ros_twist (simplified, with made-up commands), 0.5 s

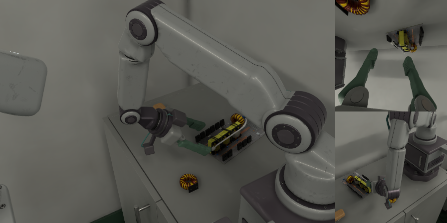R 328 20 100, -16 -77 -61, 91 -35 21, 64. Camera -257 387 721, 72 -34 -61, -47 -88 -6

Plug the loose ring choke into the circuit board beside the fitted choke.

twist: {linear: {x: -0.032, y: 0.055, z: -0.013}, angular: {x: 0.30, y: -0.12, z: -1.16}}
gripper: {position: 0.064}
